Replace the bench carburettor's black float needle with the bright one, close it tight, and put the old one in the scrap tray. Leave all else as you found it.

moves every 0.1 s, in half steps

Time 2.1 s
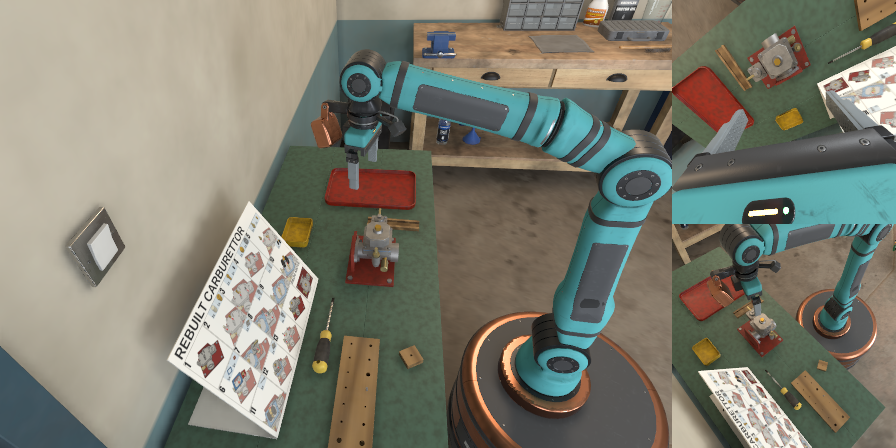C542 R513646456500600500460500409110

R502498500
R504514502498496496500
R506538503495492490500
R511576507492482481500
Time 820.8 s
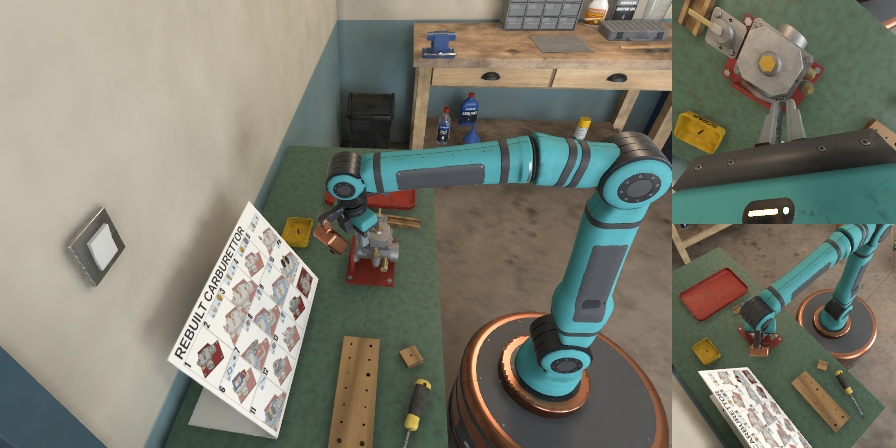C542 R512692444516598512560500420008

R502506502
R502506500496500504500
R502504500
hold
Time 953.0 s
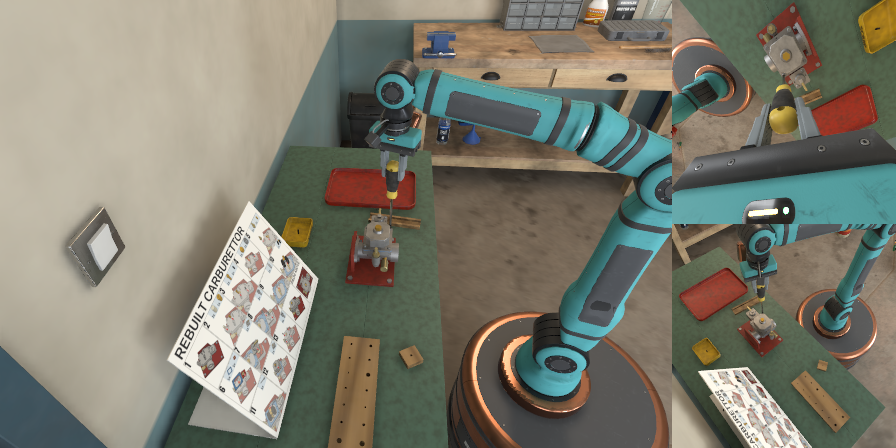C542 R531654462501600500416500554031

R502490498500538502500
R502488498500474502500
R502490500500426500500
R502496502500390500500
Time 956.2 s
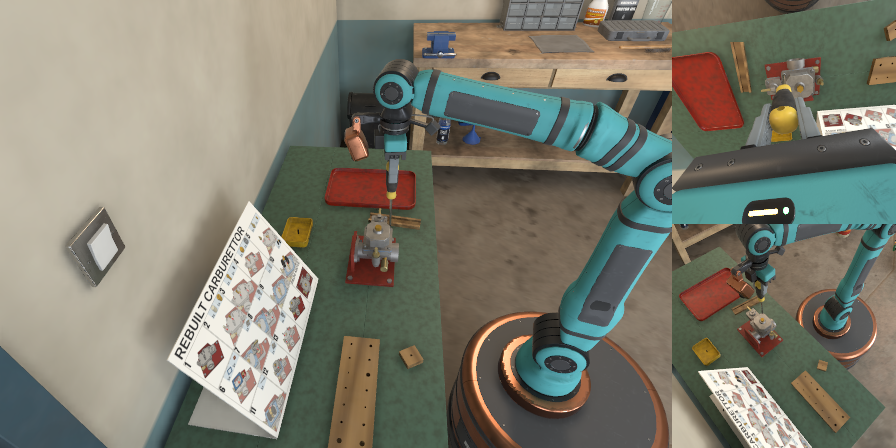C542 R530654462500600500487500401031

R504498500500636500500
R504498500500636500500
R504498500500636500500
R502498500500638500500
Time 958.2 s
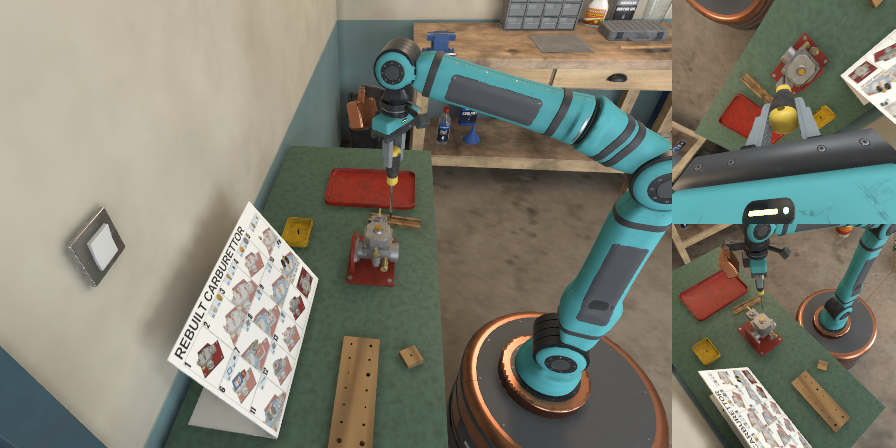C542 R531643462501600500432501427031

R466492467500360500500
R462498464500360500500
R462498462498360500500
R464498462498360500500
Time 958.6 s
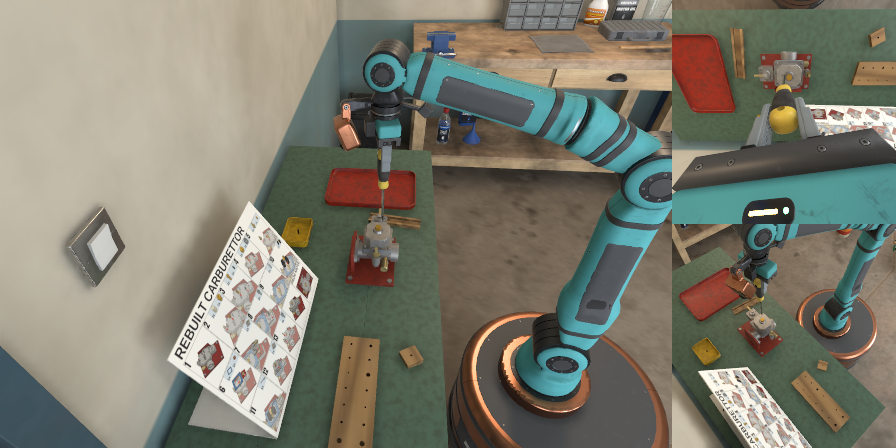C542 R525642457500600501509501400031

R464498462498360500500
R464498462500360500500
R464498462500360500500
R466498463500360498500
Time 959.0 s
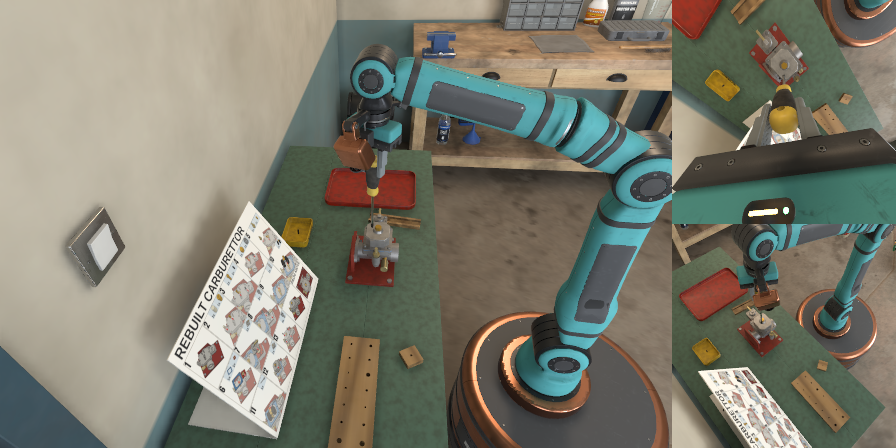C542 R517642449500600501586500450031

R475508473498362498500
R486522483498364498500
R495538492498364500500
R502544498500366500500
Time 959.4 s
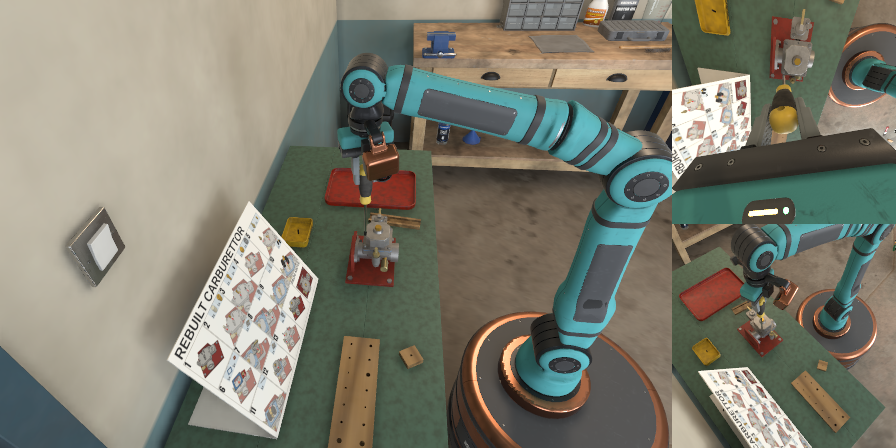C542 R513645445500600500595500530031

R502540500500394500500
R502530500500438500500
R502516500
hold
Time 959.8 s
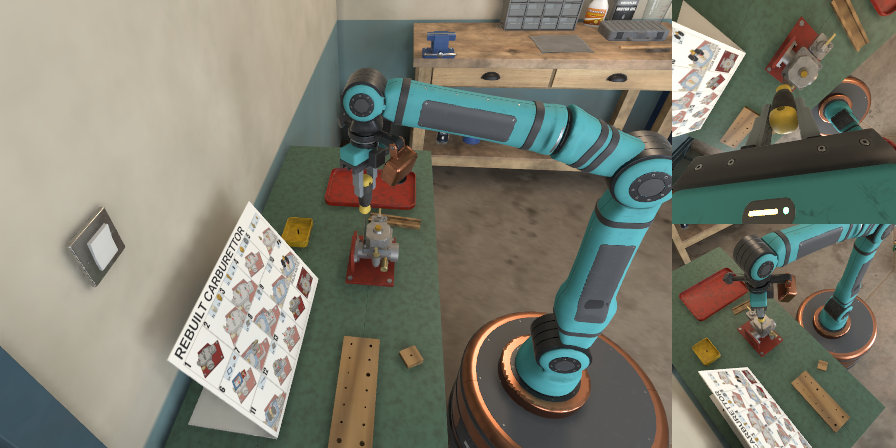C542 R513652445500600500571500571031

hold
hold
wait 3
R502502500
R502506500
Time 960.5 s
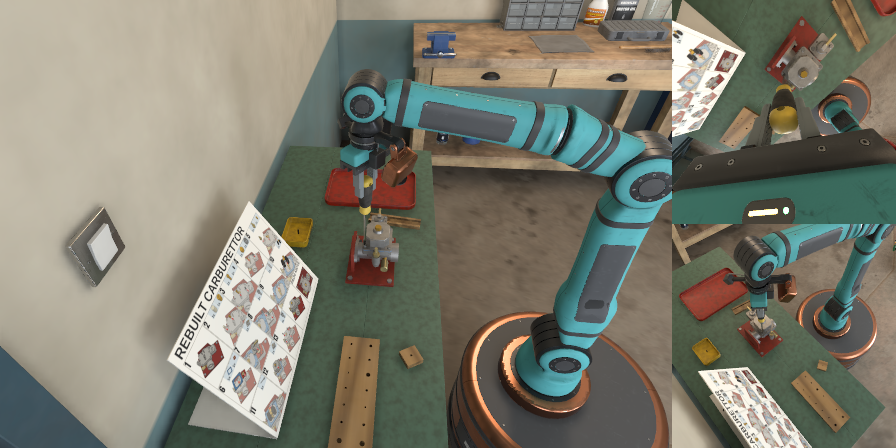C542 R513652445500600500571500570031

R502506500
hold
hold
hold
R502498500500544500500
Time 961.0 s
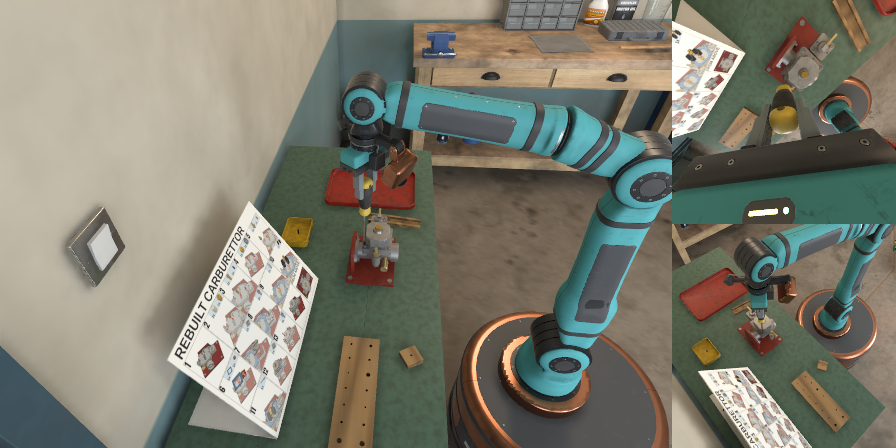C542 R513653445500600500571500570031

R502500500500590500500
R502500500500626500500
R502500500500634500500
R502500500500634500500
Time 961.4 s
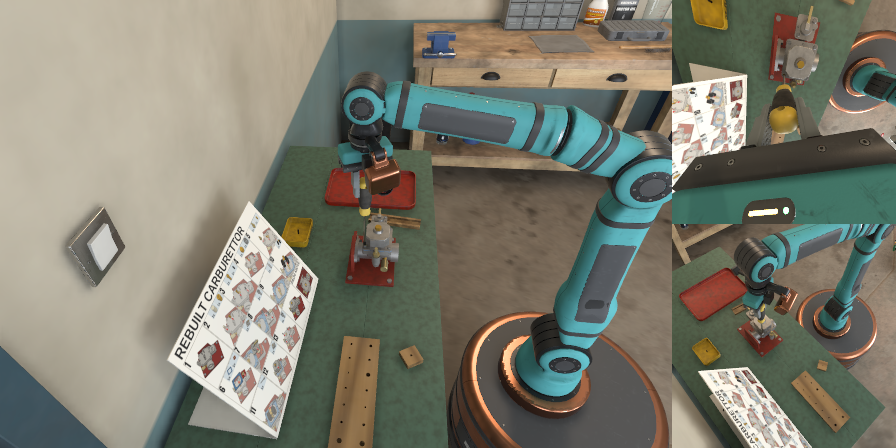C542 R513653445500600500599500516031

R502500500500636500500
R502500500500634500500
R502500500500636500500
R502500500500634500500
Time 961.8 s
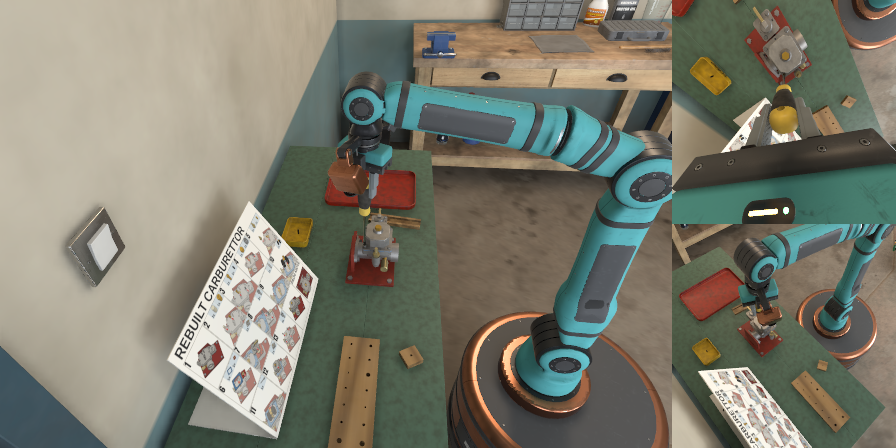C542 R513653445500600500579500439031

R502500502500636500500
R502500502500634500500
R502500502500636500500
R502500500500634500500
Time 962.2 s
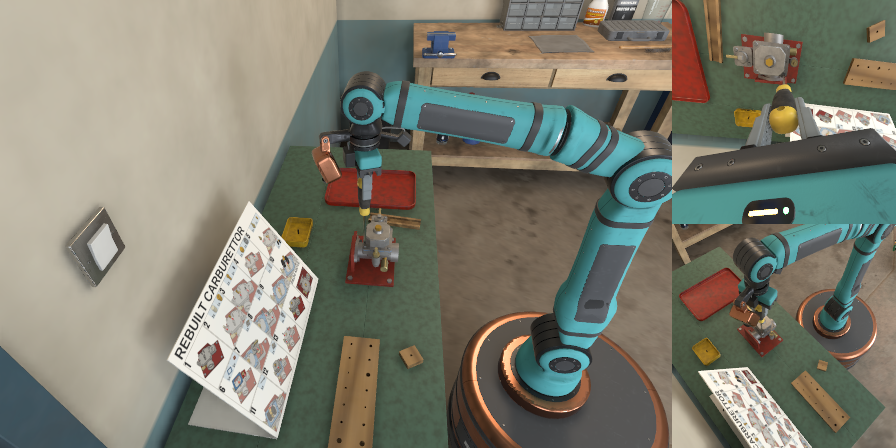C542 R513653446500600500510500400031

R504500500500636500500
R504500500500634500500
R504500500500636500500
R504500500500634500500
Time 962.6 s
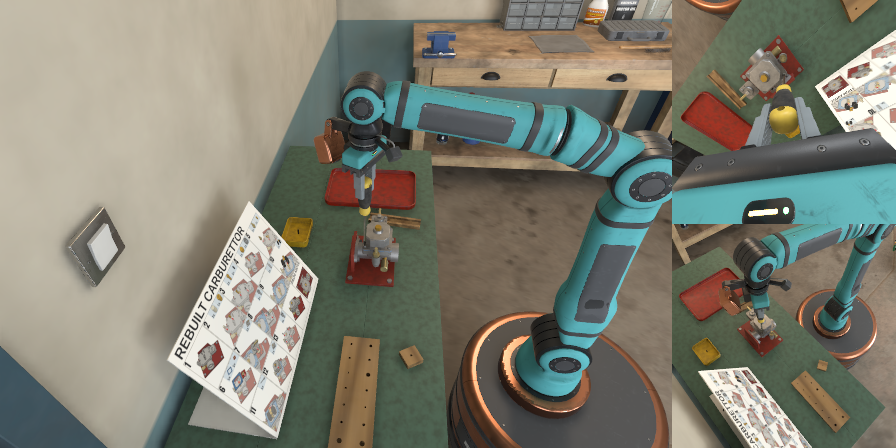C542 R513653446500600500434500425031

R504500500500636500500
R504500500500634500500
R504500500500636500500
R502500500500634500500
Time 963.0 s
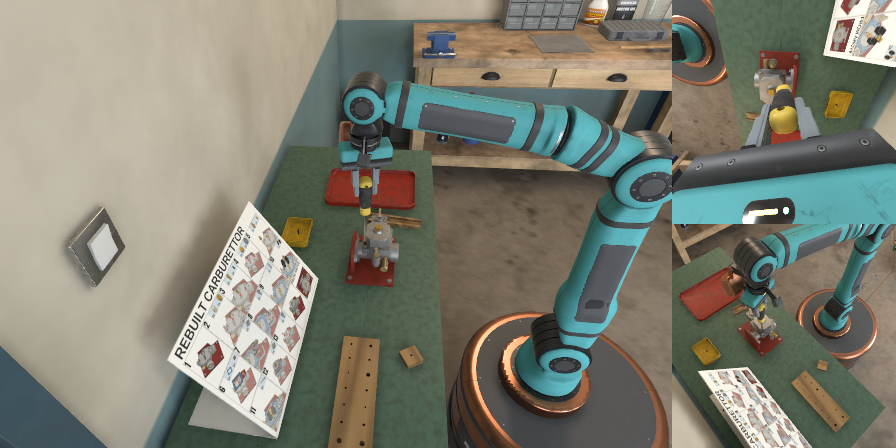C542 R513653446500600500400500496031

R502500498500636500500
R502500498500634500500
R502500498500636500500
R504500500500634502500
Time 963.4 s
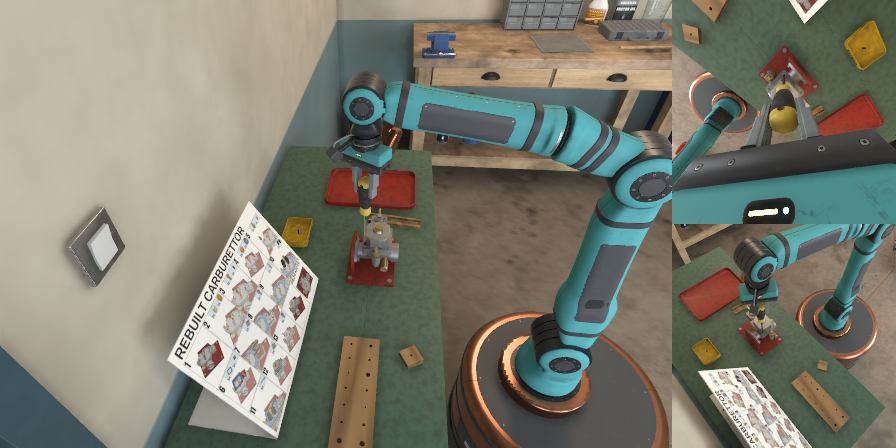C542 R513653446501600500429500570031

R502500500500634502500
R502496500500606502500
R502492500500564500500
R502488500500500500500
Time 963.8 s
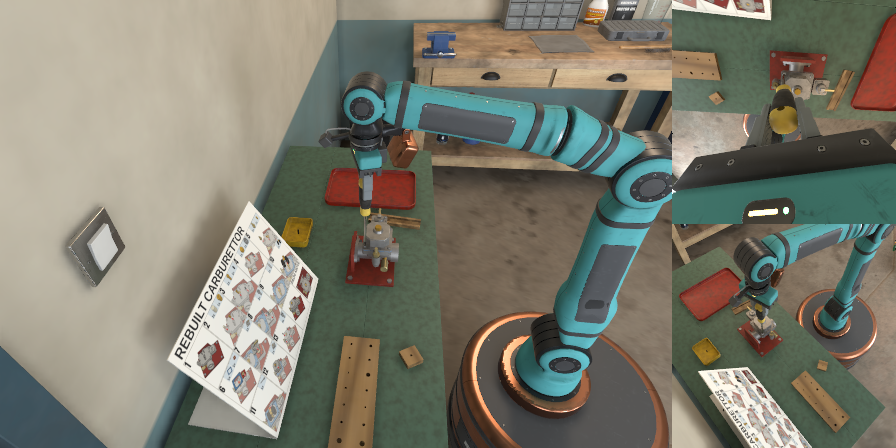C542 R513653445501600500488500599031

R504488500500444500500
R502492500500400500500
R502498502500378500500
R500498502500370500500
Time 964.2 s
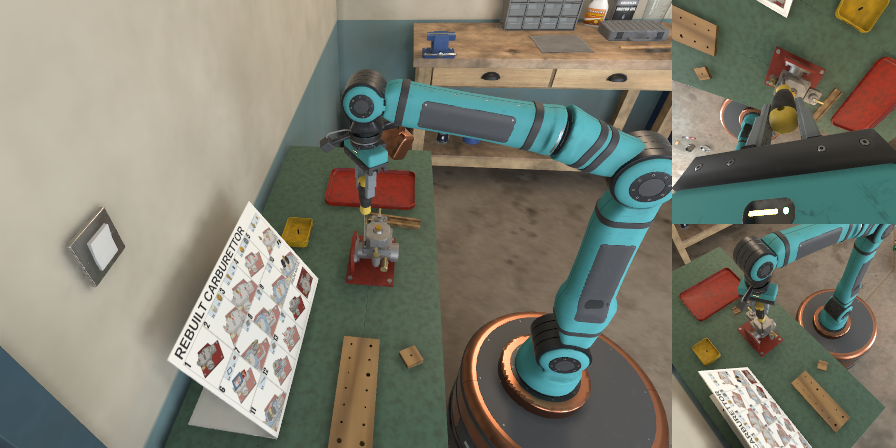C542 R513652446501600500445500583031

R502498502500368500500
R502496500500368500500
R502498500500368500500
R502496500500366500500
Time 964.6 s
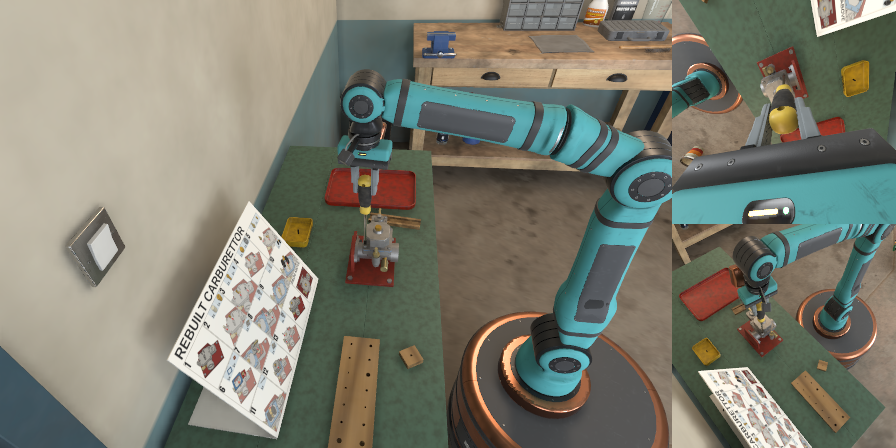C542 R513652446501600500404501528031

R500498500498366500500
R500496500498366500500
R500498500498368500500
R502496500500368502500
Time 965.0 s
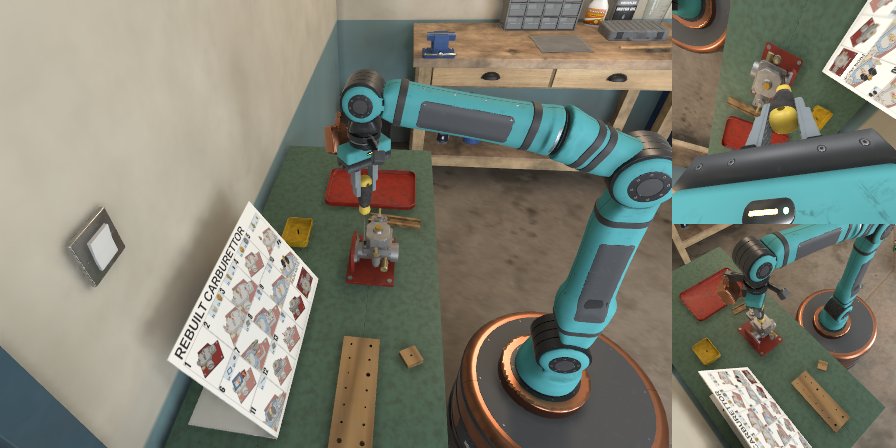C542 R513652446501600500419501442031

R502498498500366502500
R504496498500366500500
R502498498498376500500
R502498500498396500500
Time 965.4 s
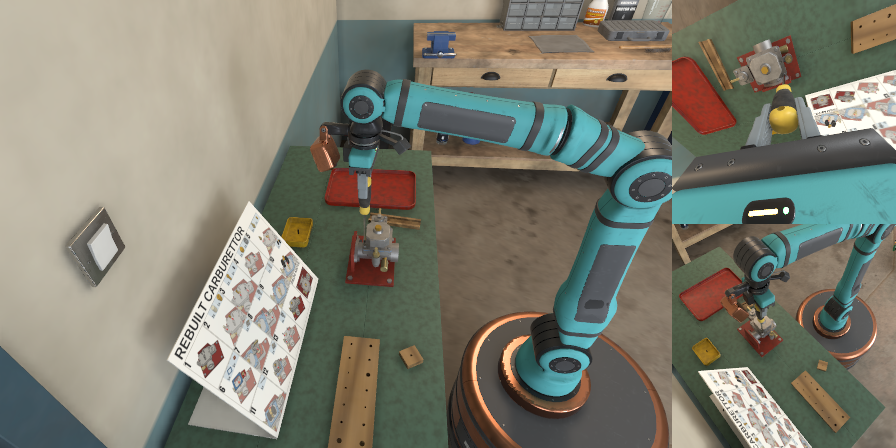C542 R513652445500600501485501401031

R502500500498426500500
R502502500500458500500
R502504500
R502504500
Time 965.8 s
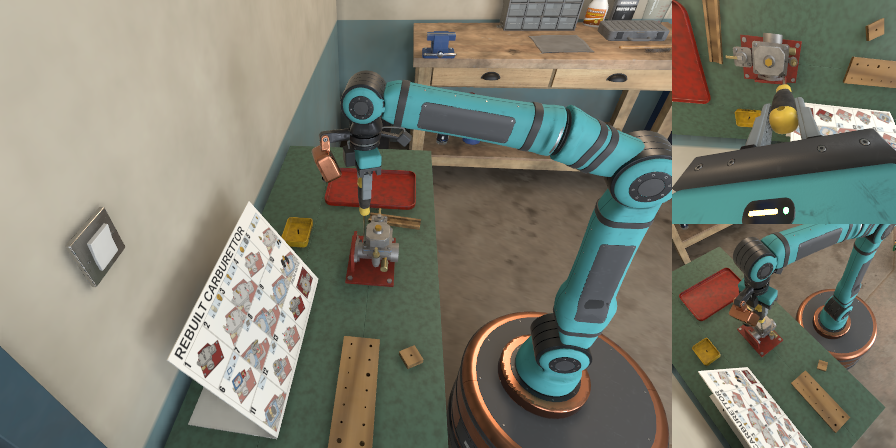C542 R513653445500600500519500402031

hold
hold
R502496500
R504492500
R504496500
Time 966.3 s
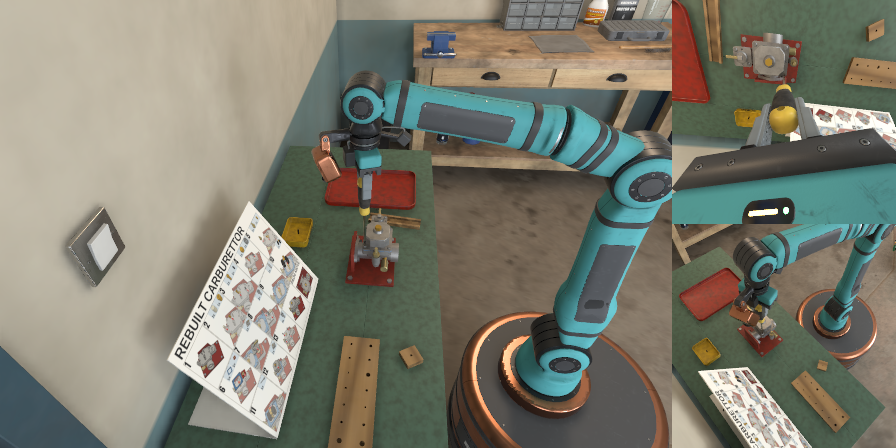C542 R513653445500600500519500402031

R504502500500500500500
hold
hold
R502496502
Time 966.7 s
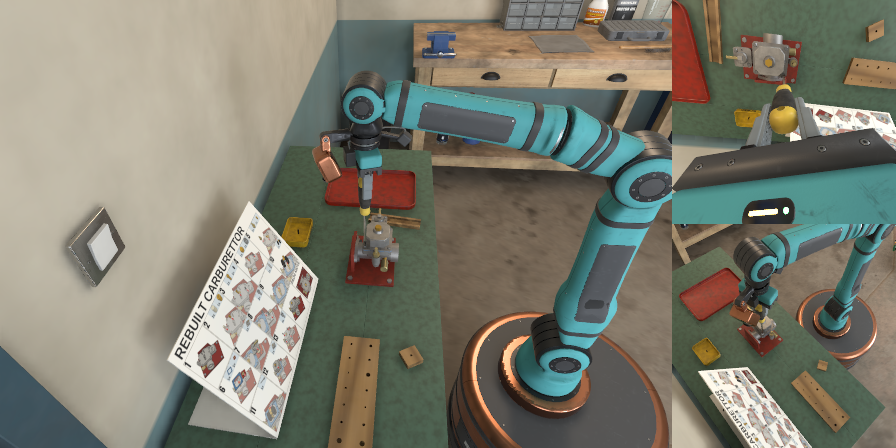C542 R513653445500600500519500402031

R502492500
R502496500
R502502500
hold
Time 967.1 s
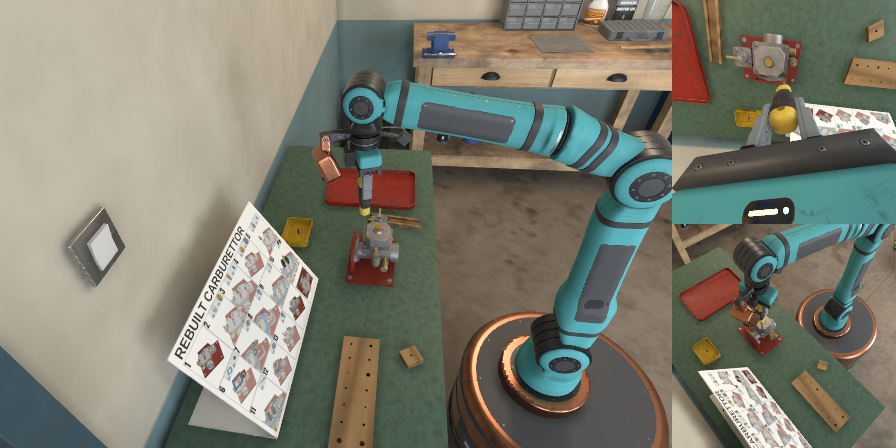C542 R513653445500600500519500402031

hold
hold
hold
R502498500500544500500
R502500500500590500500
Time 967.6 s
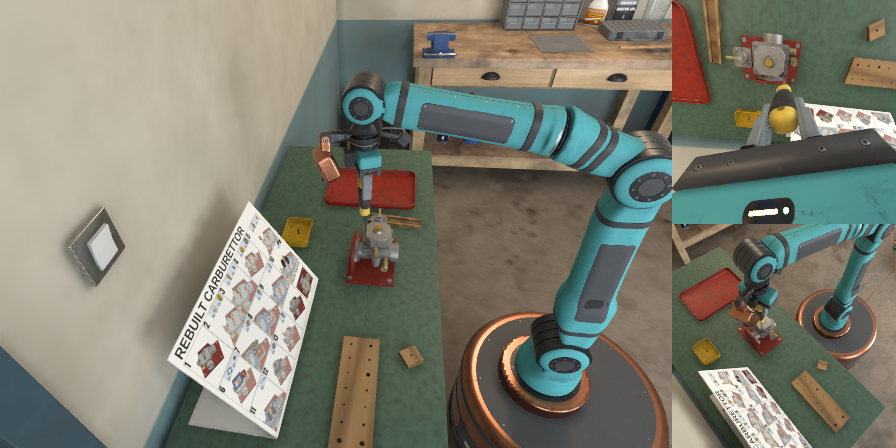C542 R513653445500600500519500402031

R502500500500626500500
R504500502500634500500
R504500500500634500500
R504500500500634500500
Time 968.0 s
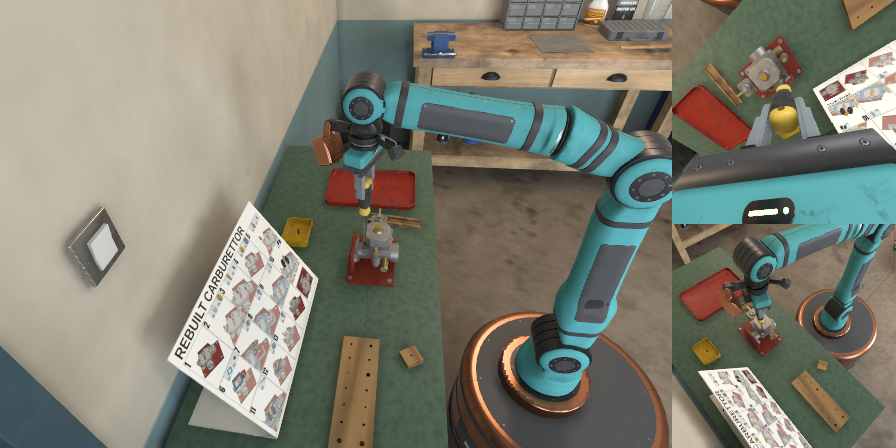C542 R513653446500600500449500414031

R504500500502634500500
R504500500500636500500
R504500500500636500500
R504500500500636500500
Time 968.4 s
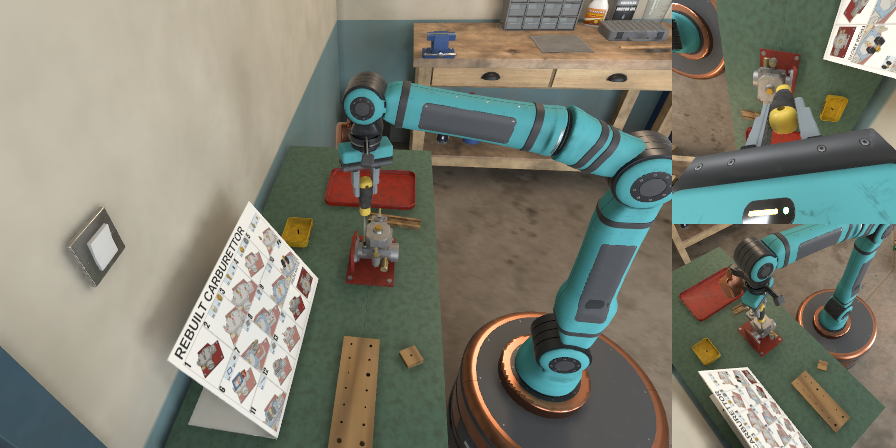C542 R513653446500600500403500478031

R502500500500634500500
R502500500500634500500
R502500500500634500500
R504500498500636500500
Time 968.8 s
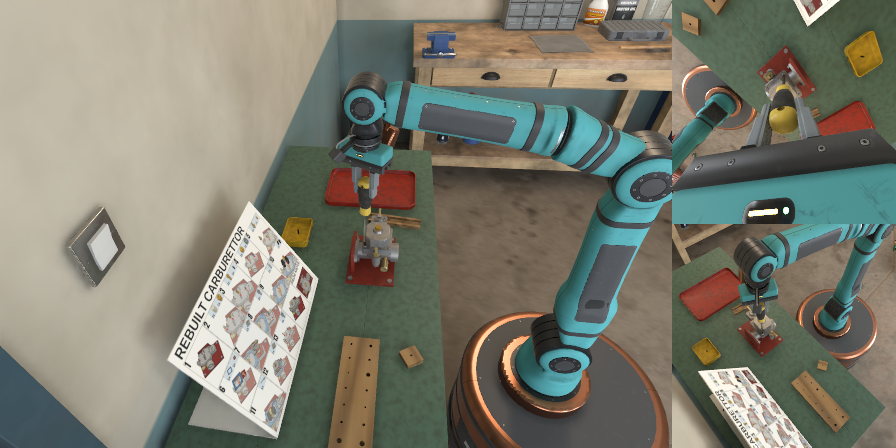C542 R513653446500600500423500564031

R504500498500636500500
R504496498500608500500
R502492500500562500500
R502488500500498500500
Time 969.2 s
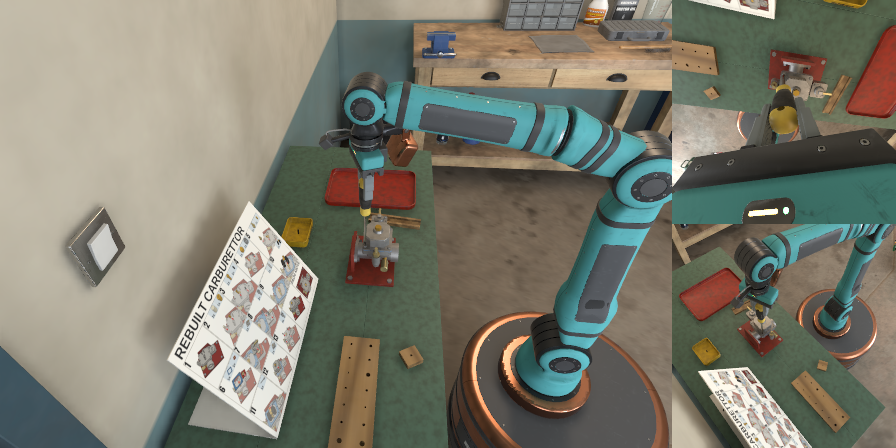C542 R513653445500600501479499598031

R502490500498442500500
R502492502498402500500
R502496502500380500500
R502496502500370500500
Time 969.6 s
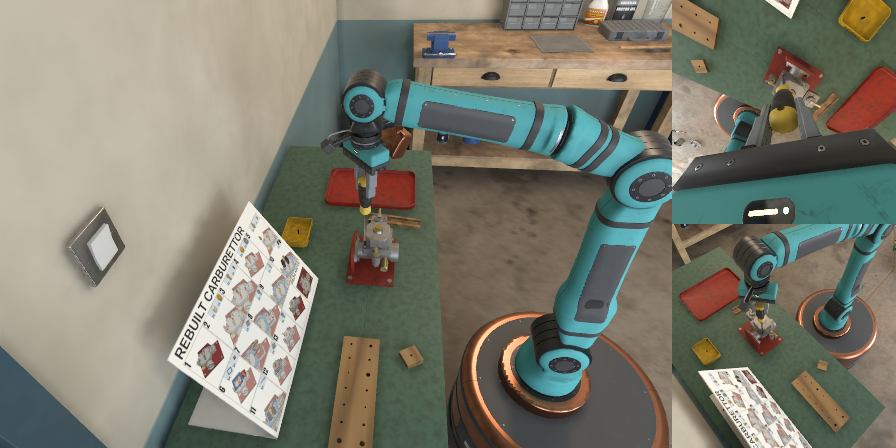C542 R513652446500600500438500578031

R502498500500368500500
R502498500500366500500
R500498500500368500500
R502496500500366502500
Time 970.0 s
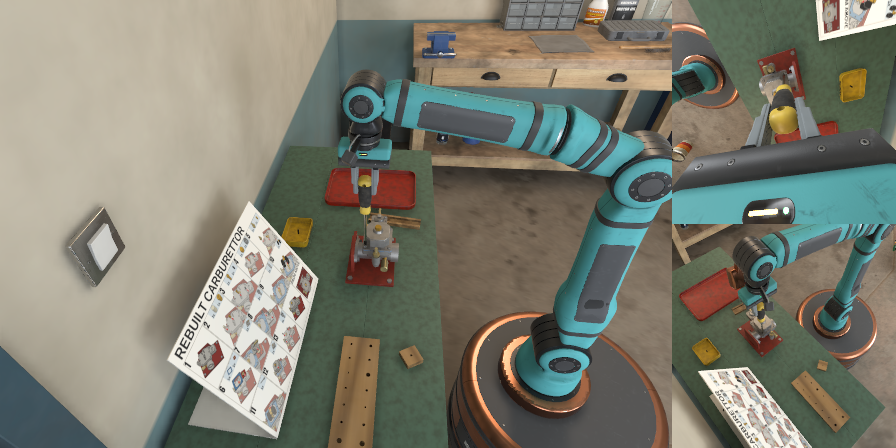C542 R513652446501600500400501509031

R500496500500366500500
R502498500500366500500
R500498500500366500500
R502498500498368500500
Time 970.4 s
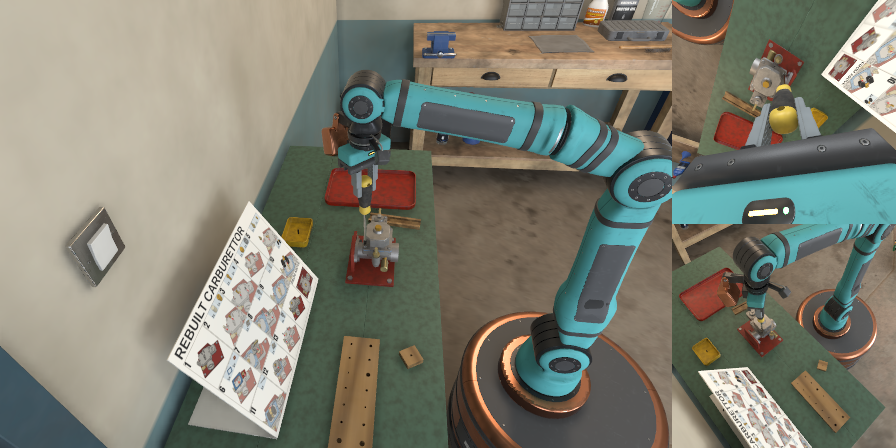C542 R513652446501600501424501434031

R502496500498368500500
R502496498498368500500
R502496498500376500500
R502498498500394500500
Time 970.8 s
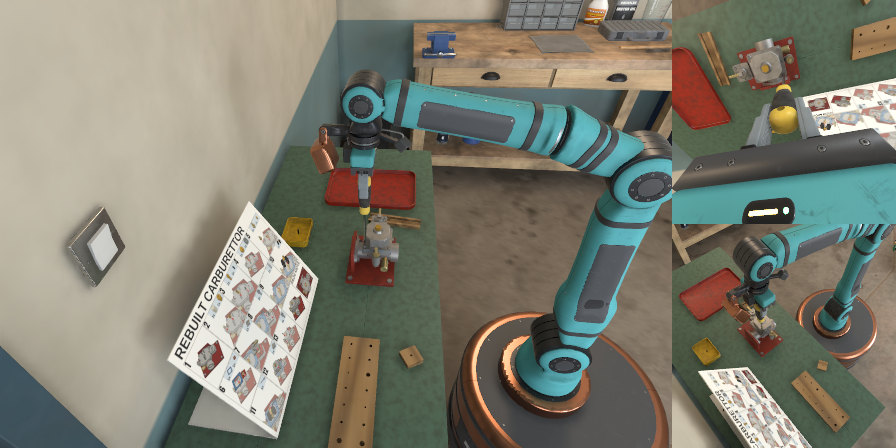C542 R513652445500600500494500400031

R504500500500424500500
R502504500498458500500
R502506500
hold
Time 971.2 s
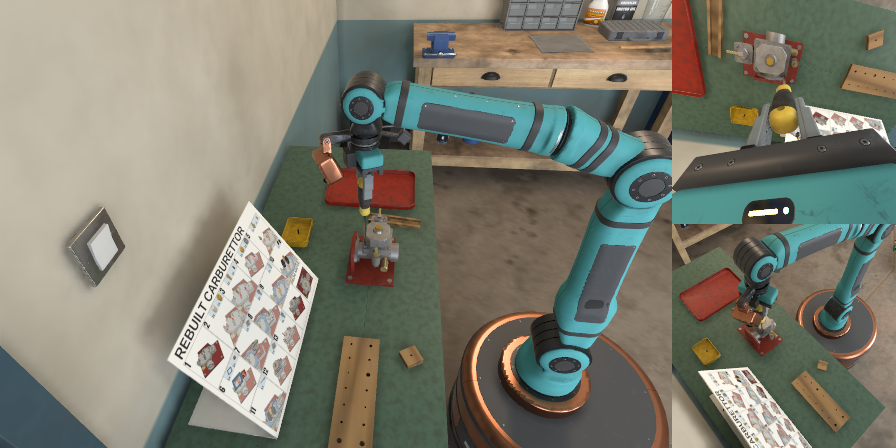C542 R513653445500600500528500404031

R502500500500500500500
hold
hold
R502498502500546500500
R502500502500590500500
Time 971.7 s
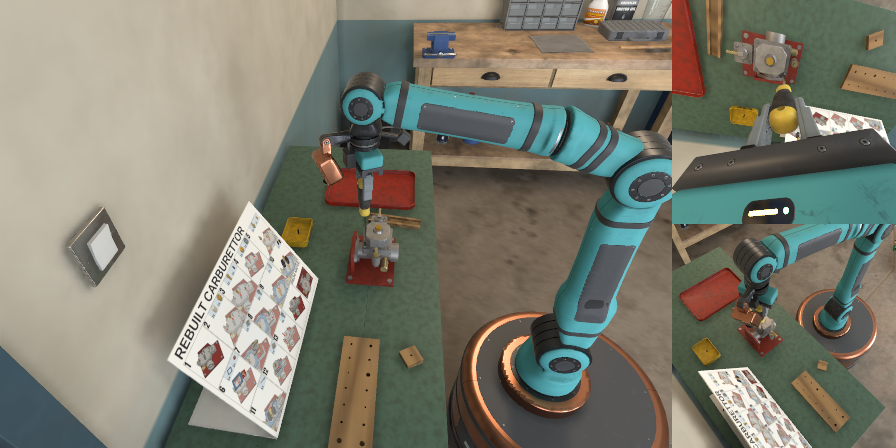C542 R513653445500600500523500403031

R504500502500626500500
R504500502502632500500
R504500500502634500500
R504500500502634500500
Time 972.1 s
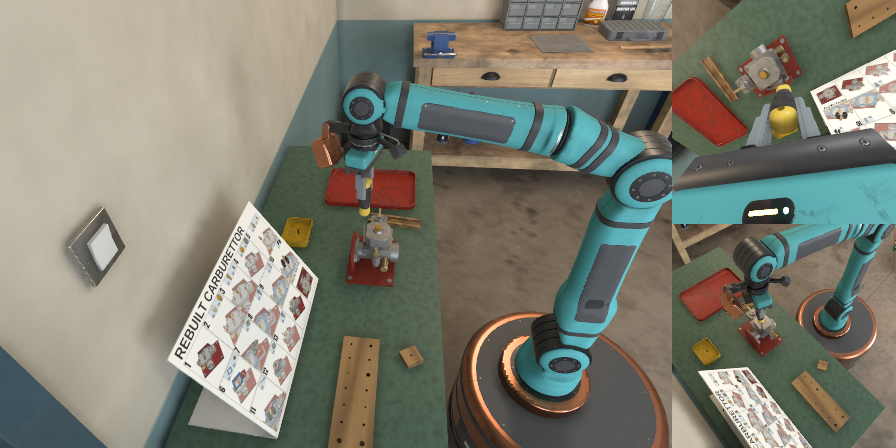C542 R513653446500600500449500414031

R504500500502632500500
R504500502500632500500
R504500502500634500500
R504500500500634498500
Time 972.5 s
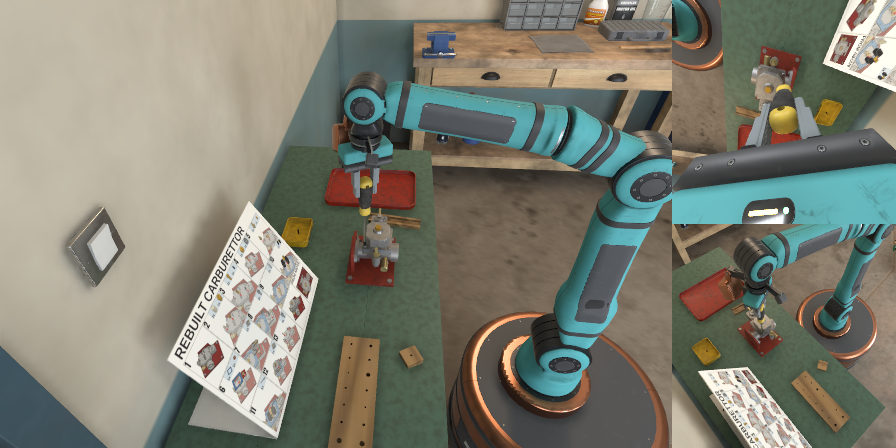C542 R513653446500600500403500478031

R504500500500634498500
R504500498500634498500
R504500498500634500500
R504500498500634500500
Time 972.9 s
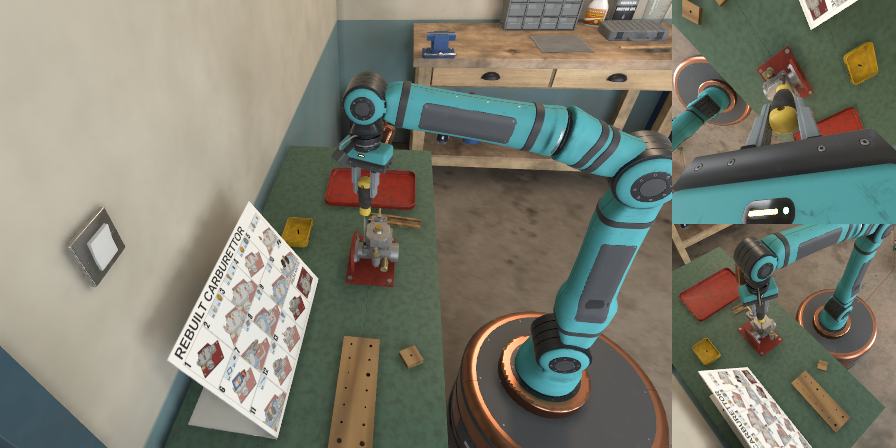C542 R513653446500600500417500555031

R504500498500632500500
R502500500498632500500
R502498500498620500500
R502494500498580500500
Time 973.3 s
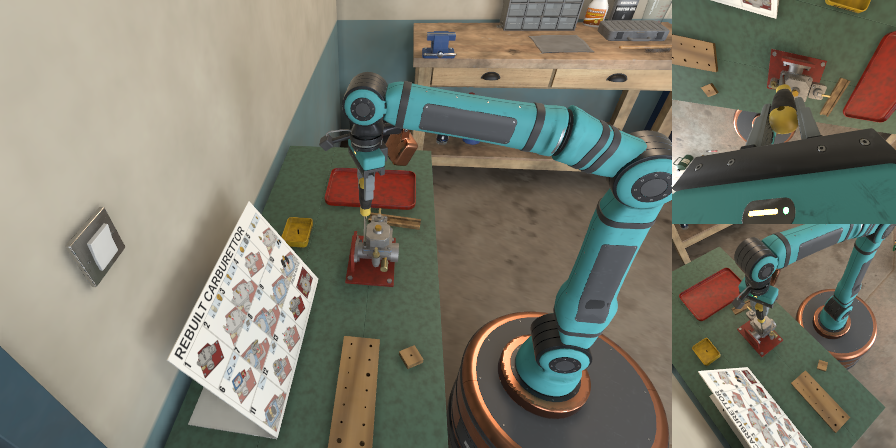C542 R513653446500600501481500598031

R502490498500526500500
R502488500500464500500
R502490500500416500500
R502496502500386500500
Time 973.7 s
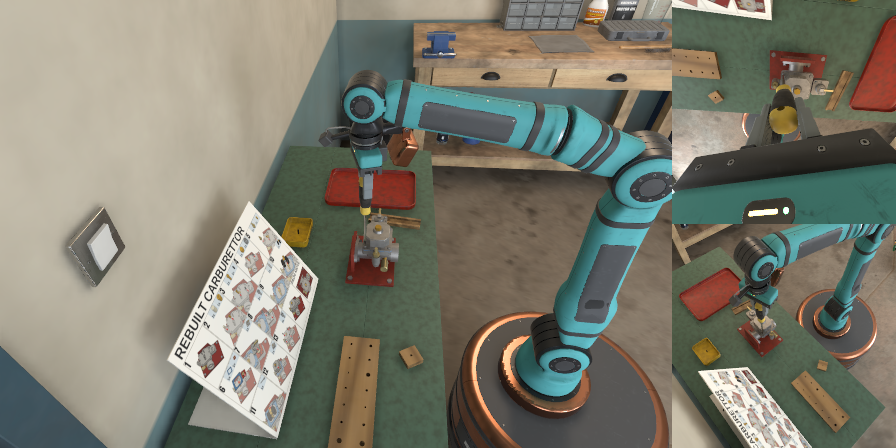C542 R513652446500600500475500597031

R502498502500372500500
R502498500500368500500
R502496500500368500500
R502496500500368500500
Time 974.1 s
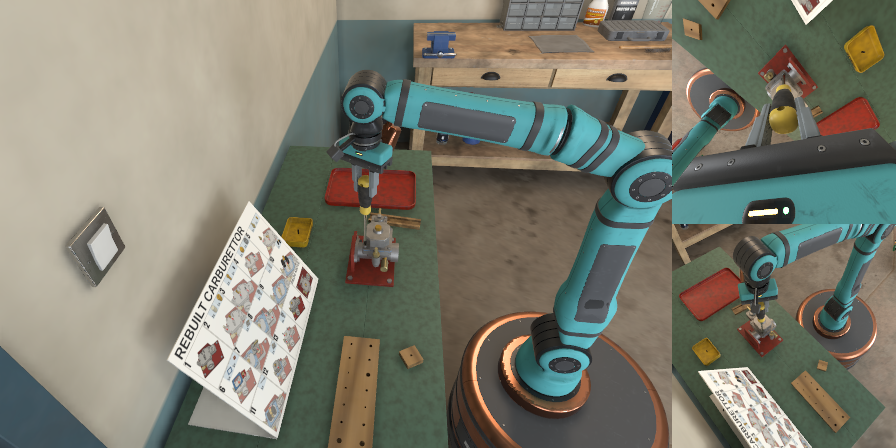C542 R513652446501600500414500551031

R502496500500368500500
R500498500500366500500
R500498500500366500500
R500498500498366500500
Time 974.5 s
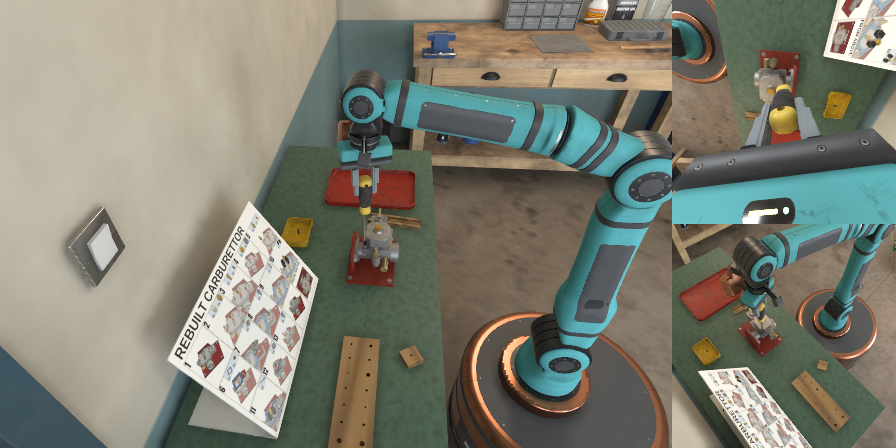C542 R513652446501600501404501474031

R502496500498366500500
R502496500498366500500
R502496500500366500500
R502498498500370500500
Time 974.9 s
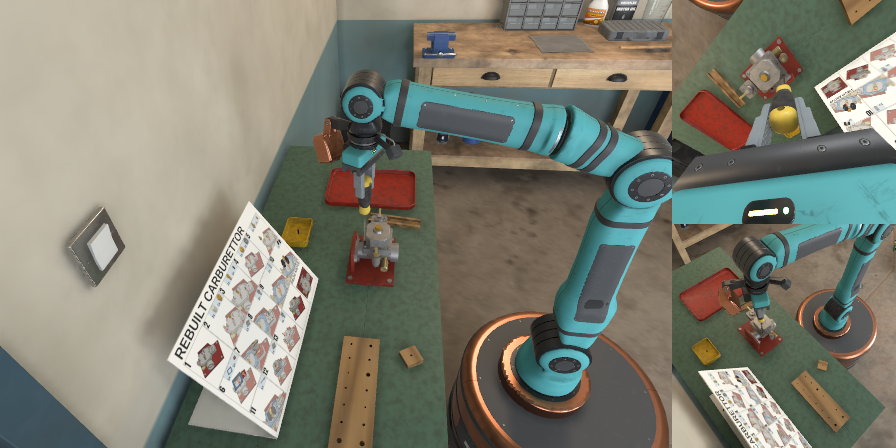C542 R513652446500600500453501412031

R502498498500388500500
R502498500498412500500
R502502500498446500500
R502506502
